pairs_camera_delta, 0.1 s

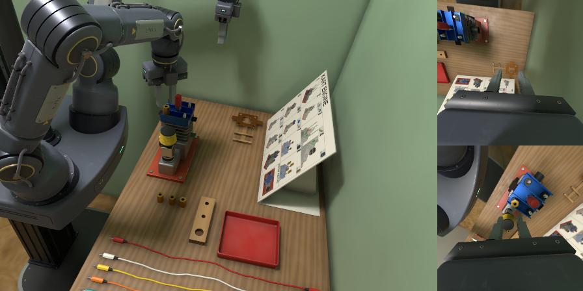R -151 -128 940, -10 73 67, 86 -27 43, 28. L 13 -350 1069, -10 73 68, 19 -66 73, 36. Base. Camera 1623, 10 -73 -68

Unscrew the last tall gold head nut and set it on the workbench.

R: position x=-3 y=-7 z=+29 rotation rx=-0.4 ry=+5.3 rz=+4.5 | L: position x=+0 y=+0 z=+0 rotation rx=+0.0 ry=-0.1 rz=+0.0 | base forward=+0 left=+0 turn_left=+0.0
